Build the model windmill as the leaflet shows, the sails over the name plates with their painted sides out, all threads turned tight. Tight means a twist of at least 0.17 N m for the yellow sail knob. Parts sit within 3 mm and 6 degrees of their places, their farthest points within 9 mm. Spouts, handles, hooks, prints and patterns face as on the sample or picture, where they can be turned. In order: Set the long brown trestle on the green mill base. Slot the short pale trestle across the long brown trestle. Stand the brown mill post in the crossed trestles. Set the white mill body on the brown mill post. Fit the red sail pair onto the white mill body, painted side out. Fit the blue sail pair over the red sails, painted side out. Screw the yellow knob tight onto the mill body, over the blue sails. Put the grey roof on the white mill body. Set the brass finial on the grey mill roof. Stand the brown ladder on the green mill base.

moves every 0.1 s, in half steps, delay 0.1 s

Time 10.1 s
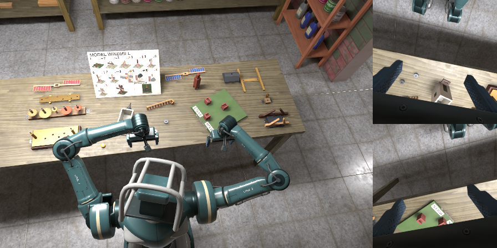C562 R568801382501600500401500486110e615753325 L473788374500600501401500486110e404746349

hold
L502500490
L504500474
L508500449
L512500421
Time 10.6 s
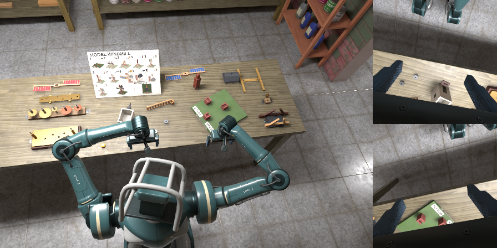C562 R568801382501600500401500486110e615753325 L474788370500600501401500486110e404746349

L511500417e495480481
L508500433e499480484
L506500460e500488490
L502500484
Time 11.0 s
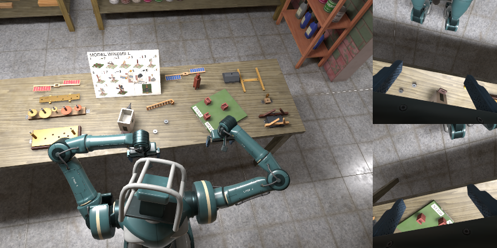C562 R568801382501600500401500486110e615753325 L476788355500600501401500486110e402741345

hold
hold
B501500499
B506497495
B514491487
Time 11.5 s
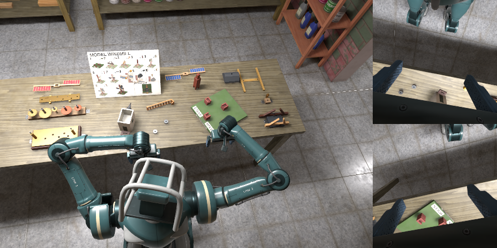C562 R568801383501600500401501487110e615753325 L476788355500600501401500487110e403741346

B524484478
B534479469
B542474462
B548470456
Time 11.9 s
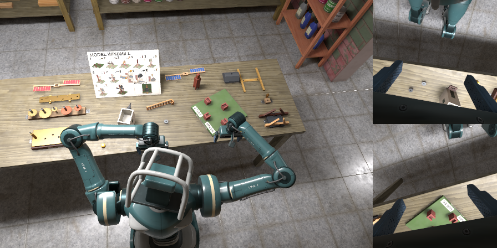C562 R580801389501600500400501493110e621753327 L487788368500600501400500494110e410741360

B552466452
B555464449
B557463448
B556463448
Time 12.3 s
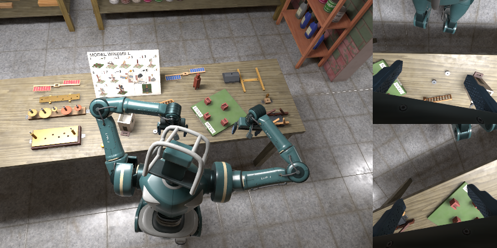C562 R609801401500600500400500510110e641753333 L513788395500600501401500510110e440741403

B553464450
B549468454
B544472459
B537476465
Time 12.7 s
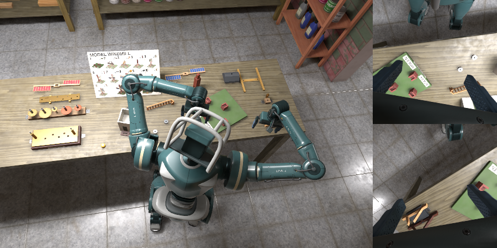C562 R632801406500600500402500522110e654753335 L537789412500600501403500522110e461742427

B529481473
B520488482
B511494491
hold
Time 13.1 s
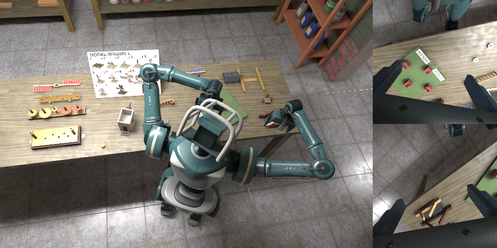C562 R647801408500600499404500529110e665753335 L552789421500600501404500530110e481741444

hold
hold
hold
hold
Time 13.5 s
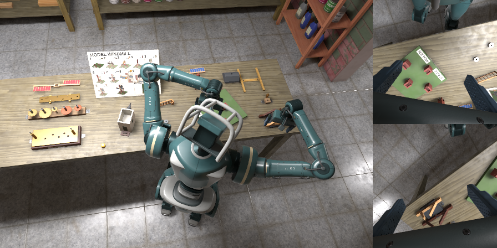C562 R646801408500600500404500529110e664753335 L551788421500600501404500530110e481741444

hold
R502498498500500500460
R509490497500504502460
R517480493502508502460
R532468487501516504460
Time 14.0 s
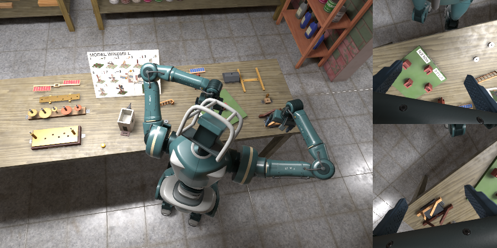C562 R647800407500600500405500531092e665753334 L551788421500600501404500530110e481741444

R545462483503522509460
R549472485506528511461
R547490487508532511500
R542512492508534511500
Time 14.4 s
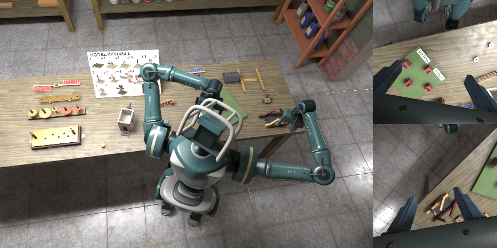C562 R656793404493600504412492547056e667761329 L551788421501600501404500530110e481742444

R535530499508536511500e517566484
R527546508510536514500e509554481
R520556517510534514500e505544483
R514568528508532513500e502528486
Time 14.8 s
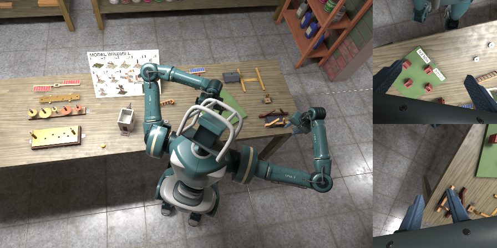C562 R664801404486598514428480567040e669774326 L551788421501600501404500530110e481742444

R508576538508532513500e501514494
R502580549506530511500
R496578562507530509500
R493574574505528507500
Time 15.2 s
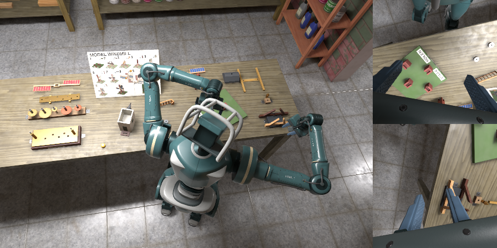C562 R665817413482596523448471580040e671781328 L551788421501600501404500530110e481741444

R491564582502526502500e515626585
R491556594498524498500
R490542602497522493500
R494530602494522489500
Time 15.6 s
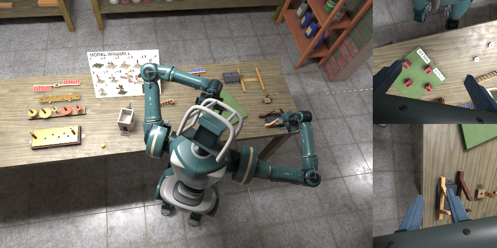C562 R664829429484595526463469588040e673801343 L552788421500600501404500530110e481742444

R502518604490522486500
R513512601486522484500
R522510592482520485500
R529516575476516488500
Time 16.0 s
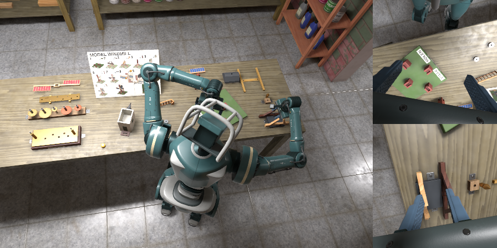C562 R665835450496598520475479595040e668811370 L551788421500600501404500530110e481741444

R530524553475514494500
R528526531478510499500
R522520516486506502500
R512510504493502503500
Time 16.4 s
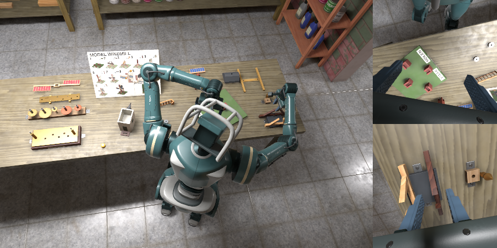C562 R670839463501600503485498599040e660807390 L551788421500600501404500530110e481741444

hold
hold
hold
R500510498
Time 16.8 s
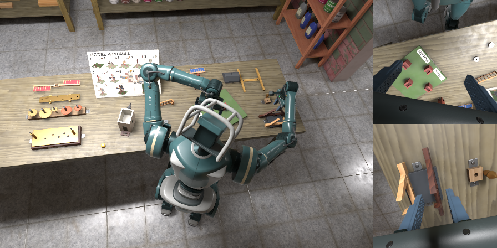C562 R671840463500600500486500599040e659806392 L551788421500600501404500530110e481741444

R500524498498500500500
R499542496
R499556496
R499566496498500502500
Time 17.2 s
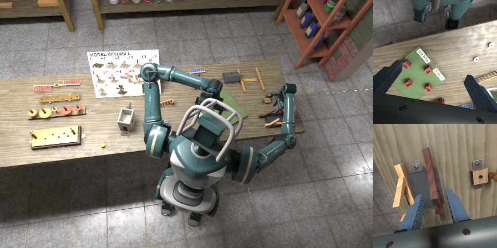C562 R671847462500600499486501599040e659808392 L551788421501600501404500530110e481742444

R500568498
R500558500
R500546500
R498532500
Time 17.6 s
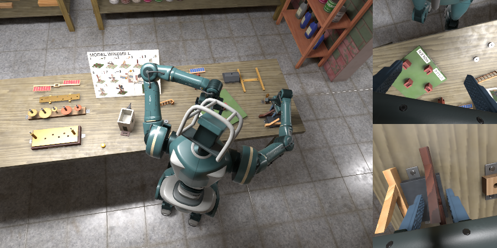C562 R671861462499600498486502599040e658814390 L551788421501600501404500530110e481742444

R498518500
hold
hold
R500500500500500500460
hold
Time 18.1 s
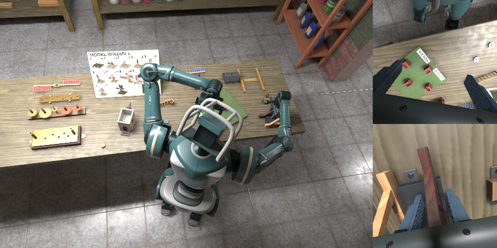C562 R671863462499600498486502599040e657815390 L551788421500600501404500530110e481742444

hold
hold
hold
hold
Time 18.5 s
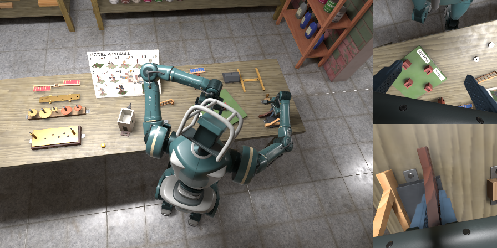C562 R671863462499600498486502599013e657815390 L551788421500600501404500530110e481742444

hold
hold
R500490500
R498478500
R490464500500502500500
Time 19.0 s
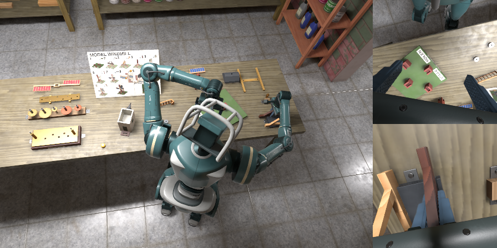C562 R671861462499600498486502599013e658814390 L551788421500600501404500530110e481742444

R476454498500506502500
R454452499502514502500
R435456500501520504500
R417464503501526506500e499494506
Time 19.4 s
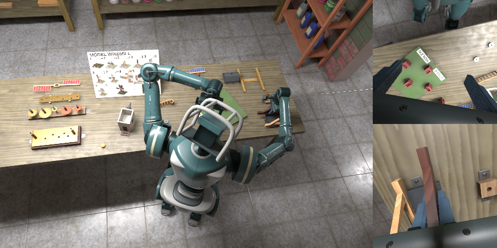C562 R662852462498600499495501600013e658813390 L551788421500600501404500530110e481742444

R401468509501532506500e498484510
R393472512501536504500e495478517
R390472515502538502500e488480524
R392476516502538500500e483478532
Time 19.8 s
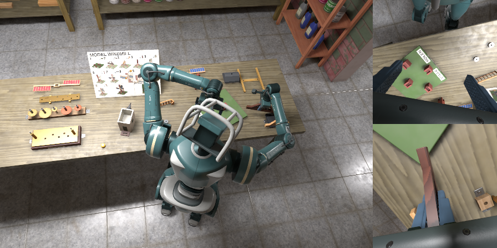C562 R640845465496600501520500598013e657809394 L551788421500600501404500530110e481741444

R393480514500538500500e478476537
R393484510498538498500e471474542
R390486505496540497500e464472547
R391490501497540495500e458474548
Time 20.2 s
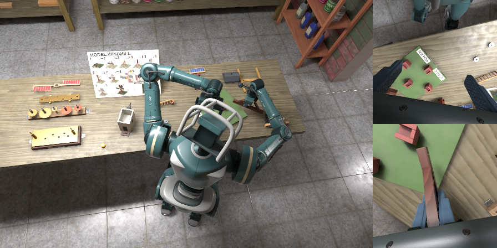C562 R617841468499600501547500588013e651804403 L551788421500600501404500530110e481741444

R391496497497538495500e457476544
R391498495496538497500e448480547
R396498494496538499500e447476544
R400502494498538500500e445482540
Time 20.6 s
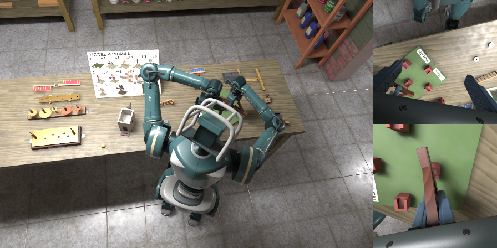C562 R597841468502600499567500574013e643800410 L551788421500600501404500530110e481741444

R407504498500534502500e446500532
R423514498499528504500e454514523
R445522500499522504500e467512515
R469524501502512502500e483510507
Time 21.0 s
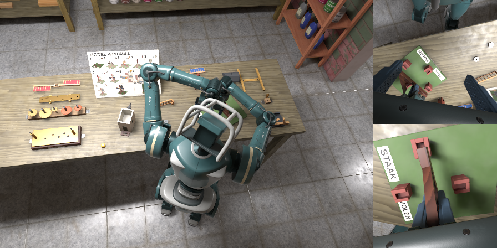C562 R578844468501600497583501556013e631800418 L551789421500600501404500530110e481741444

R486518502502506500500e492514501
R496510499500502500500e496510499
Re500500500
hold
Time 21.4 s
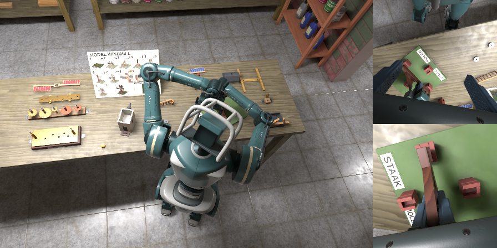C562 R576846468500600498584501554013e630801418 L551788421500600501404500530110e481741444

hold
R502504500
R502508502
R502510502
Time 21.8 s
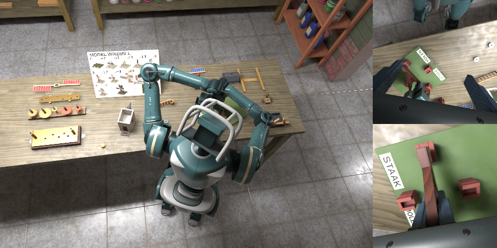C562 R576847468500600498584501554013e630802418 L551788421501600501404500530110e481742444

R500510500
R500512500
R500514500
R500512500
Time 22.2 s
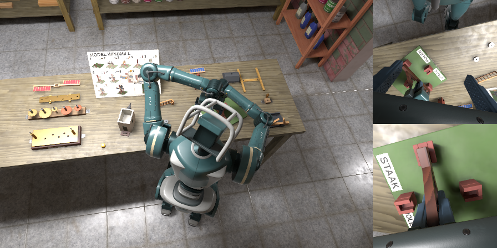C562 R576849468500600498584501554013e630802418 L551788421500600501404500530110e481742444

R500508500
hold
hold
R500500500
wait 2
R500504500
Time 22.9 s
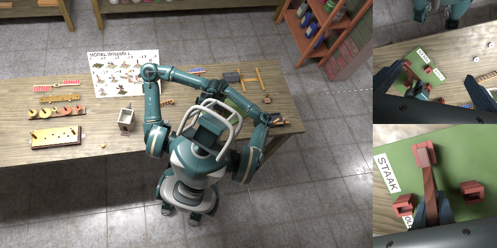C562 R576851468500600498584501554013e630803418 L551788421500600501404500530110e481742444

R500506500
R500508500
R500508500502500500517
hold
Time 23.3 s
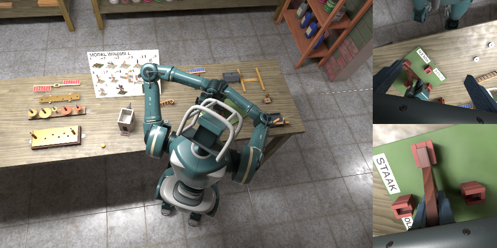C562 R576852468500600498584501554013e630804418 L551788421500600501404500530110e481742444

R500502500500500500500
hold
hold
hold
hold
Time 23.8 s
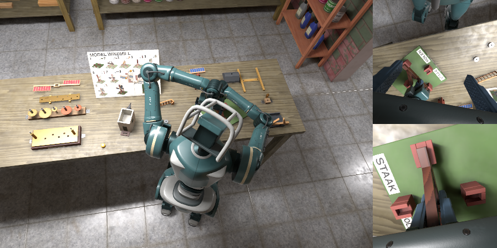C562 R576853468500600498584501554025e630804418 L551788421500600501404500530110e481742444

R500500500
R500498500
R500490500
R500474500
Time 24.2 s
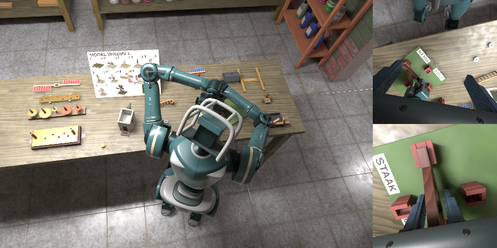C562 R576852468500600498584501554030e630804418 L551788421500600501404500530110e481742444

R500452502
R500432502
R500420502
R500422500e499440508
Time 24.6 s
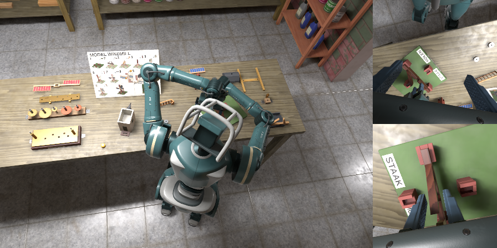C562 R576841468500600499584501554030e630800418 L551788421500600501404500530110e481742444

R500438500
R502458500
R500480500
hold
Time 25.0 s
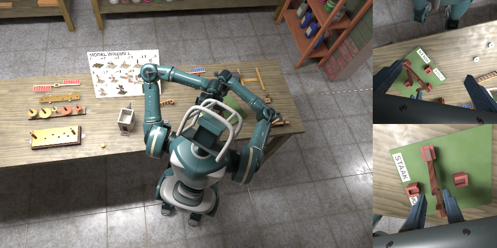C562 R576829468500600499584501554030e630790419 L551788421501600501404500530110e481742443

R500500500
hold
R504500501500500500510
R514498498500496498500e513488494
R531494495500490500500e526474488 Le500496502
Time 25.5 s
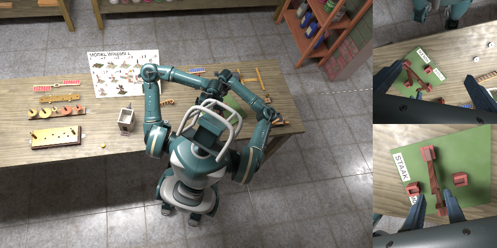C562 R577829468500600499584501554040e631789419 L551788421500600501404500530110e481742444

R558486489500482500500
R583482485500476500500
R598484483500470500500
R602488481500468500500
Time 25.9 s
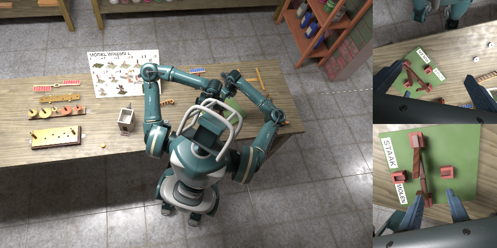C562 R590826466500600499576501566040e639786414 L551789421500600501404500530110e481742444

R604494482500468500500
R604500482500468500500
R606508480498468500500
R606514480498466500500
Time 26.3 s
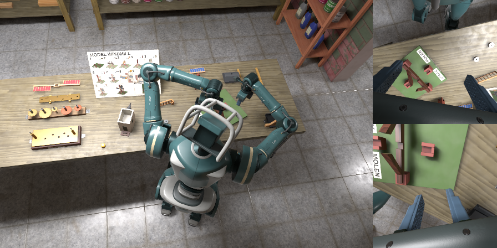C562 R612825461500600499558501582040e653786403 L551788421501600501404500530110e481742444

R604518482500466500500
R606522482500468500500
R606524482500468500500
R606524482500468498500
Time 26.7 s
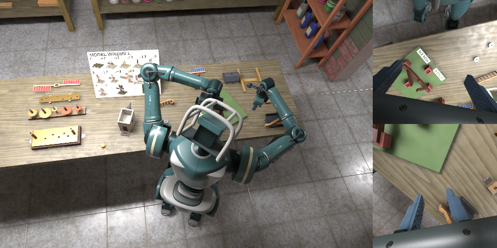C562 R635829457499600498537502593040e662789391 L551788421501600501404500530110e481742444

R606524482500468498500
R604524482500466500500
R604524482500466500500
R604524482500468500500
